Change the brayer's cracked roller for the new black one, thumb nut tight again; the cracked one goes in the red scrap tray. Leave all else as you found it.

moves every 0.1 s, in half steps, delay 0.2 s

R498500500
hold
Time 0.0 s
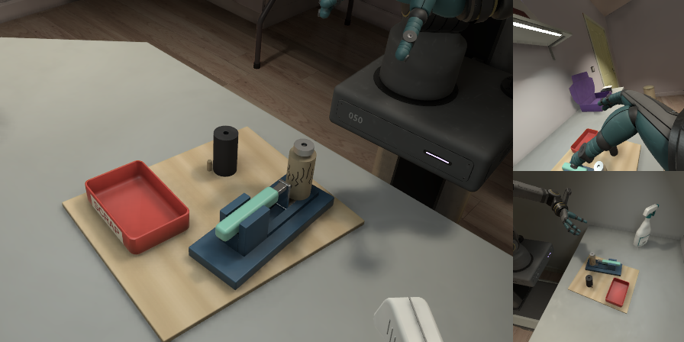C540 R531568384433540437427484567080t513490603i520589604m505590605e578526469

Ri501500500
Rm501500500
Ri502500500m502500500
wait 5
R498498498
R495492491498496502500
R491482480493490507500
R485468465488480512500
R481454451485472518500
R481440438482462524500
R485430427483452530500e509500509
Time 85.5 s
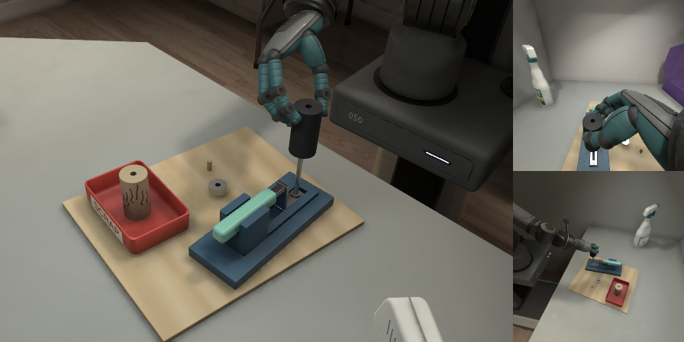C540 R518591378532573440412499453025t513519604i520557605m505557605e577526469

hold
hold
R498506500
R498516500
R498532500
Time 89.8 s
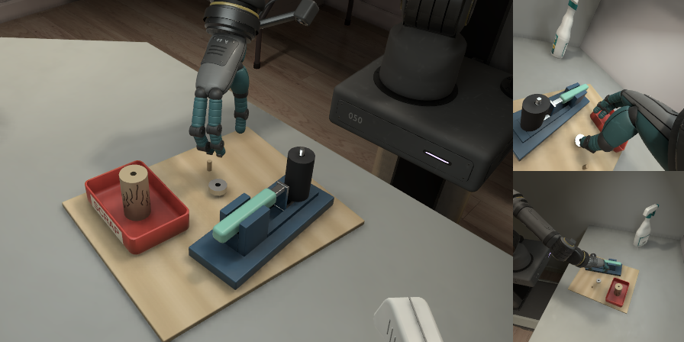C540 R496606383511599490453496412041t512513605i520567605m505567606e564530445

R498552498512484514500t500498500i500499500m500499500
R500544500
R500528500
hold
R498506502
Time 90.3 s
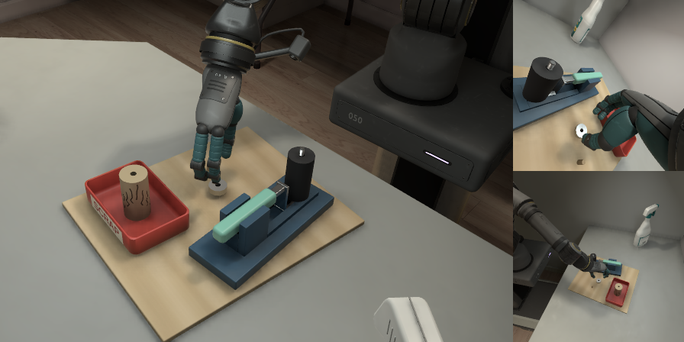C540 R494615383500600500465500406037t513515604i520565605m505564605e562532441

hold
hold
hold
R500506500
R500514502t500503500i500497500m500498500
R500524502t500502500i500499500m500499500
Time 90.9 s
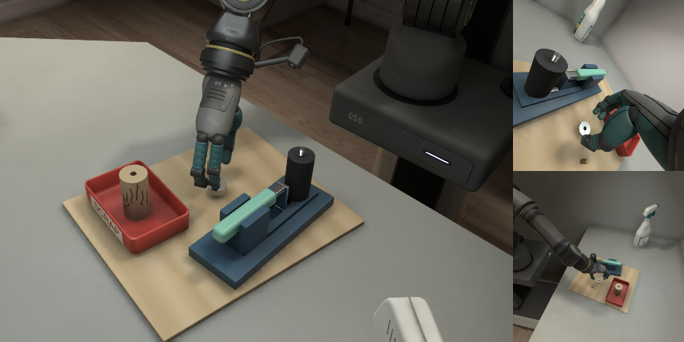C540 R494617383500600500466500406038t513514604i520565605m505564605e561533440

R500532502t500507499i500496499m500497499
R500532502t499500500i500499500m501500500
R500526502t500505500i500497500m500498500
R500516502t500500501i500499501m500499501
R500508500t500503500i500498500m500498500
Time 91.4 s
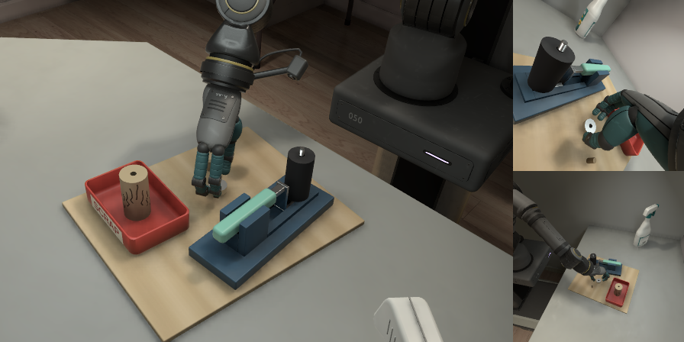C540 R494622383500600500466500406032t513518604i520562605m505562605e559534439

Rt500499500i501500500m500499500
Rt500502500i500496500m500498500
Rt500504500i500495500m500495500
Ri500494500
Rt500504500i500494500m500495500
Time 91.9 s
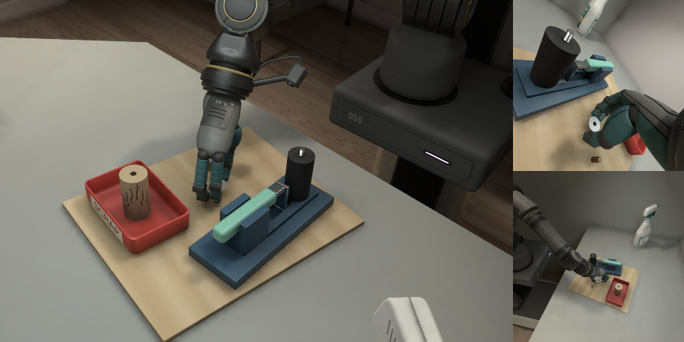C540 R494624383500600500466500406028t513519604i520559605m505560605e559534439

Rt500504500i500494500m500495500
Rt500499500i500499500m500495500
Rt500503499i499497499m500499499
Rt501510497i499495498m500498498
Rt501513496i499494498m500497498
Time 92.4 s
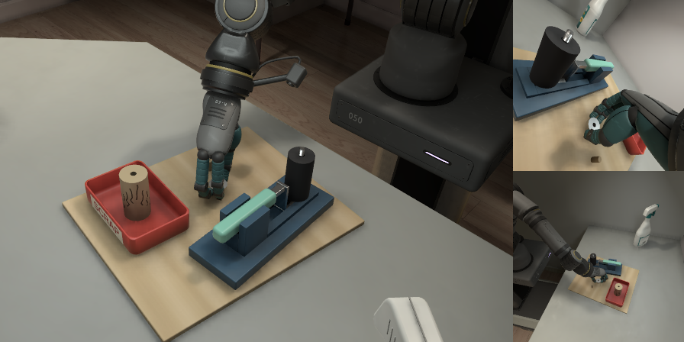C540 R494624383500600500466500406019t513521605i520553606m505554606e559534439

Rt501512497
Rm500496499
Ri499494498
Rm500495498
Rt501511497
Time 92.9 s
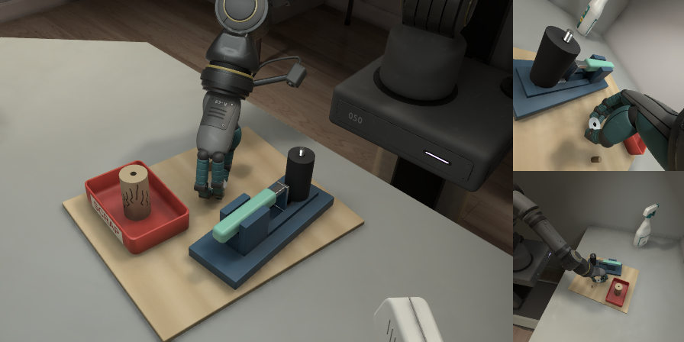C540 R494624383500600500466500406017t513524604i520552605m505554605e559534439

hold
Rt501512497
Ri499493498
R500494500m499495498
R500482500500498500500t501513496
R500464500500490500500m499494498
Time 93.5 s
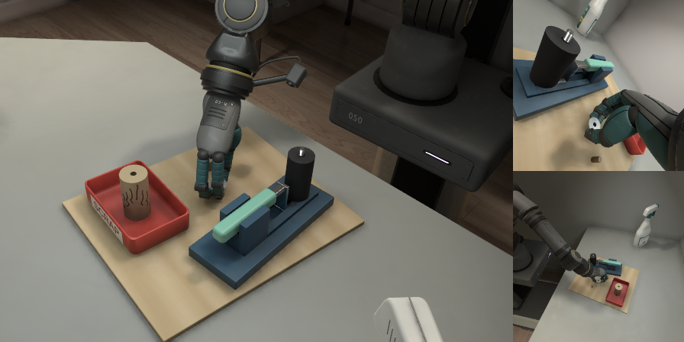C540 R494624383500600500466500406016t513524604i520552605m506554605e559534439

R498446500500476500500
R498432500500464500500m500494498
R498426502500456500500
R502424502500454498500
R508424499500452498500t501509498i499494499m500496499
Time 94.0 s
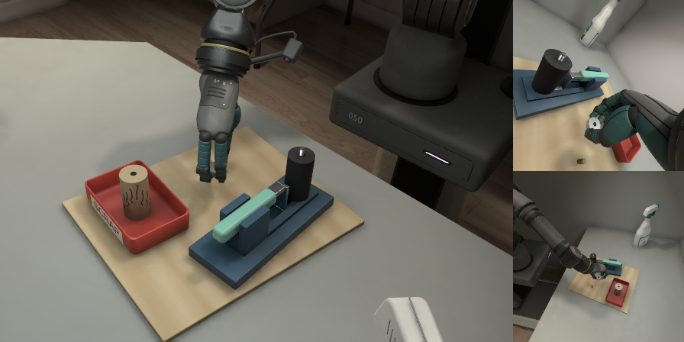C540 R494615383500600500478500402016t513524604i521552605m505554605e559533440

R517426497500452500500
R529430494500452500500t501510497i498494498
R544442491500454500500t501511497i498493497m500495498
R556456489500454500500
R565472486500454500500
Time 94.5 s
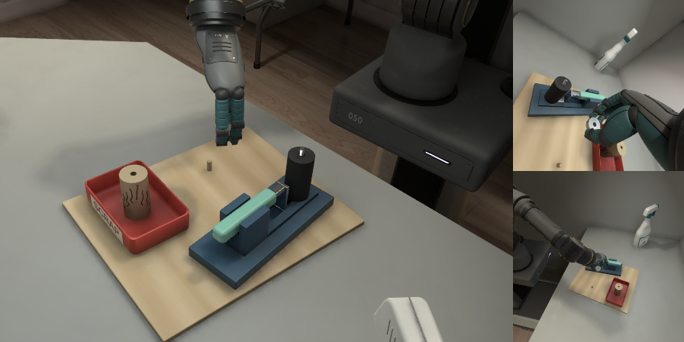C540 R497600383500600500511500401016t513524604i520552606m505554605e558533442

R572486483500452498500t501512497
R573496483500452498500
R573502483500454498500
R563510486500458500500t501513496m500495498
R546516489500466500500
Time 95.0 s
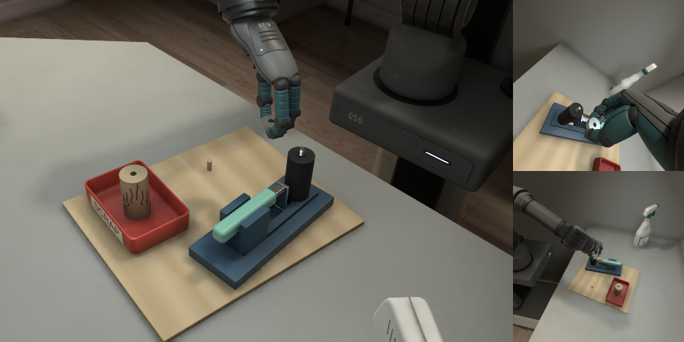C540 R512596379500600500546500411016t513524604i520552605m505554605e561532443

R527518494500476500500
Rt501514496m500494498
R504506499
Ri499492498
hold
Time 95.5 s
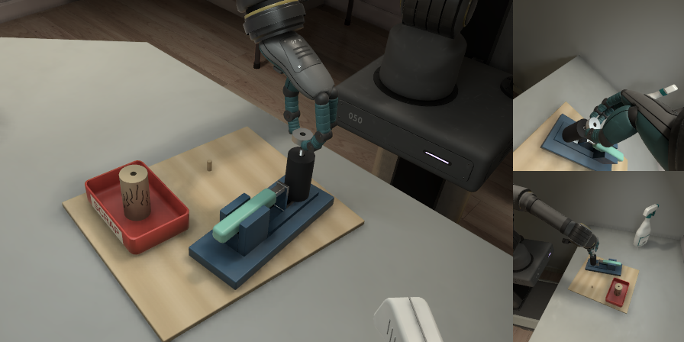C540 R519598378500600500560500420016t513524604i520552605m505554605e561532442

hold
R500502500
R502506500498500502500
R502510500
R502512500
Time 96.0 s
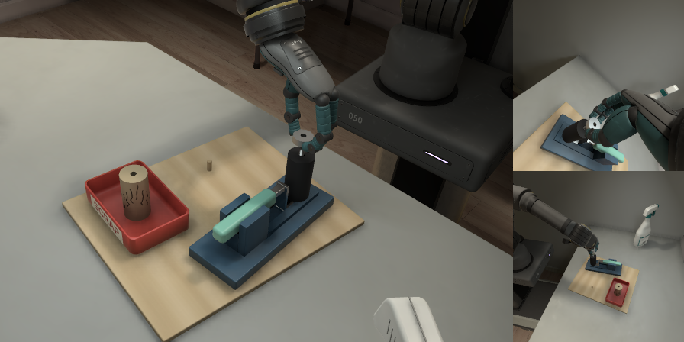C540 R519599378500600500560500420016t512524604i521552606m505554605e561532442

R500512500
R498514500
R498512500
hold
hold
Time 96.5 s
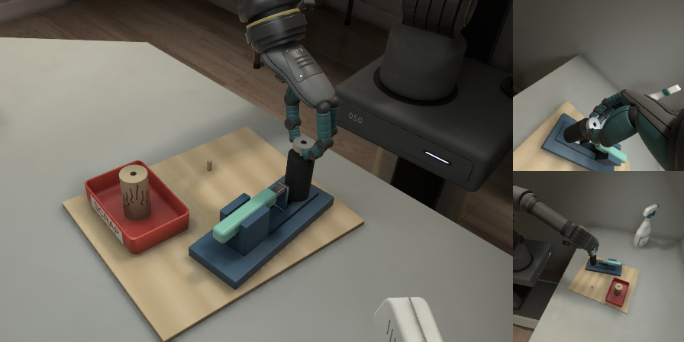C540 R519601378499600499560500420016t512524604i521552606m505554605e561532442

R500504500500522500500t502515495i498492497m500493497
R500504500500546500500t502516495i498491497
R500502500500582500500t502517495
R498502500500608500500
R500504500500622500500
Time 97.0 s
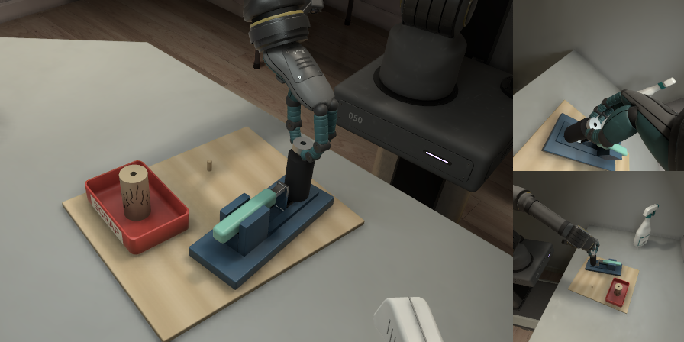C540 R519602378499600499542500409016t512524604i520551605m505554605e564530446

R500504502500624500500
R500504502500616500500
R500504500498604500500
R500504498498594502500
R499502496498590502500
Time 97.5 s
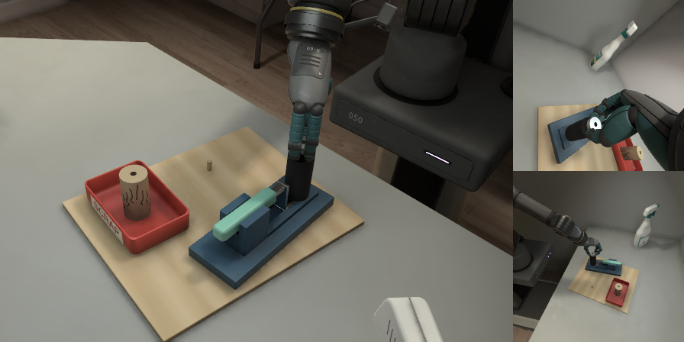C540 R519602378499600502464502407015t512525604i520552605m505554605e573526458

R499504496498592502500
R498502498498594502500
R496502497500604502500
R496502499500618502500
R496502499500632502500
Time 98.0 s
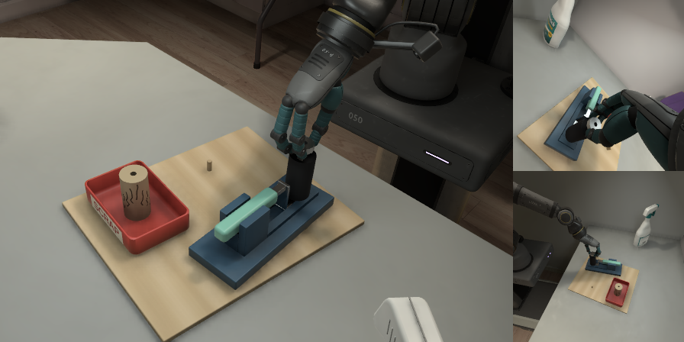C540 R519602378500600501419501441015t512525604i520552605m505554605e575526459

R496502499499638504500e489524401
R498502500501640504500
R498502498502642502500
R500504498502630502500t504517495m500492497
R500504498502610500500
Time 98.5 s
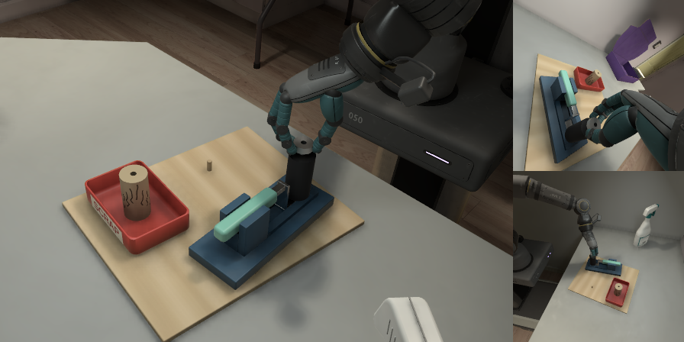C540 R519602378501600501407501536016t511525604i520551605m505554605e572531440

R500504500502578500500t502509498i499495499m500496499
R500504500t499500500i500499500m499500500
R500504500500520500500t499499500i500501500m500501500
Rt500499500i500502500m500502500
Rt500498500i500502500m500502500
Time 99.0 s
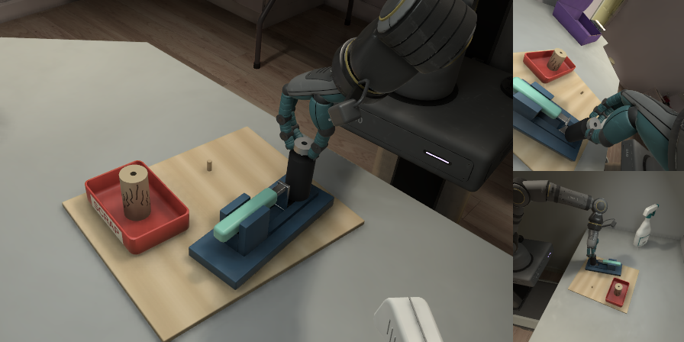C540 R519602377501600501436500577018t511523604i521552606m505555605e569537428

Rt500497500i500503500m500503500
Rt501493500i500510499m500508500
Ri500511499m500507500
Rt501496500i499509499m500503500
Ri499502500
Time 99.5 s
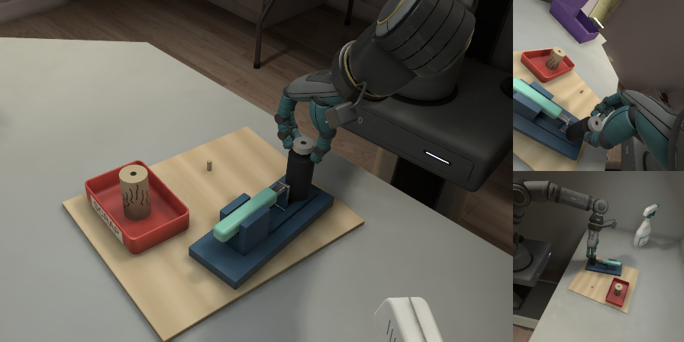C540 R519602377501600501438500578029t512518604i521559605m505561605e569538427

hold
hold
R498498500500478500500i500499500
R498498502500450500500
R498498502500412500500
R500498502500382500500
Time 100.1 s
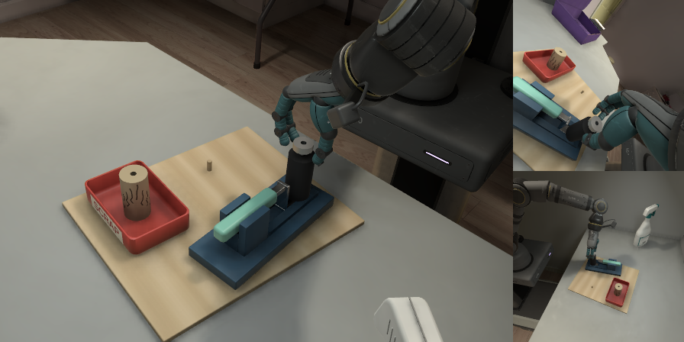C540 R519602377501600501434500575035t512516604i520564605m505562605e569537428

R500498502500364500500
R502498502500354500500
R502498502500352500500
R502498502500354500500
R500498502498370500500
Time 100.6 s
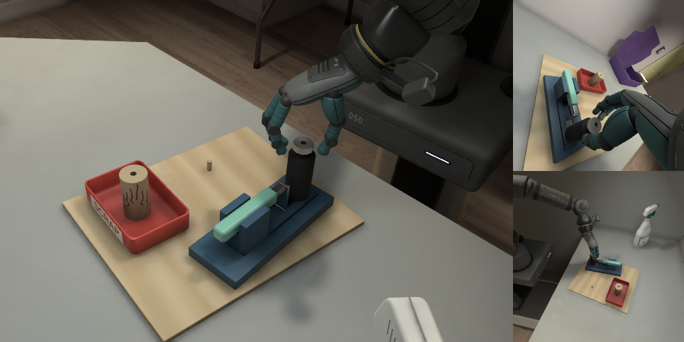C540 R519602378501600502400501500035t512516604i520563605m505562605e573529445

R498496500498388502500
R496496499498404502500
R496496501498410502500
R496496501498412502500
R496496499498412502500
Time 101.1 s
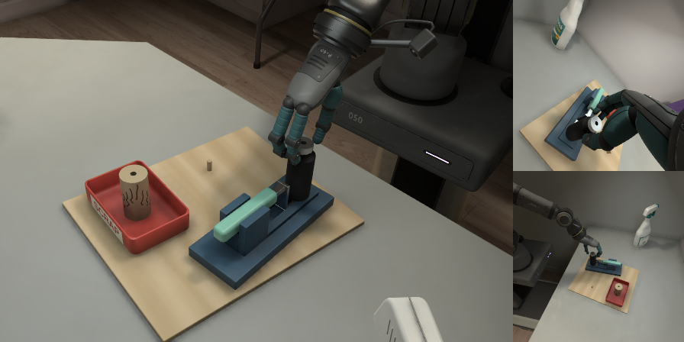C540 R519602378500600502437501422035t512516604i520563605m505562605e574526460

R496498497498406500500
R498498498498388500500
R498496498498370500500
R499494496496356499500
R498496498496350499500
